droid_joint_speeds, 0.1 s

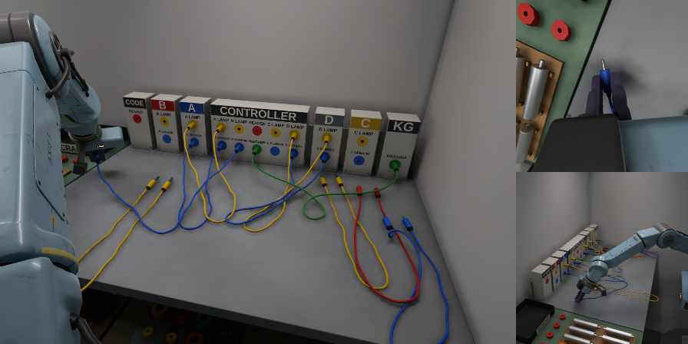R joints -41 61 -7 60 1 34 -13, 671 465 872, 41 30 -86, 59 -81 1, 11. Torso joints 493. Base. Camera 37 -130 1238, 86 21 -47, 25 -97 1

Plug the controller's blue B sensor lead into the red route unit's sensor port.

[-0.01, -0.09, 0.00, 0.10, 0.00, -0.01, 0.00, 1.00, 0.000, 0.000, 0.000, 0.00]
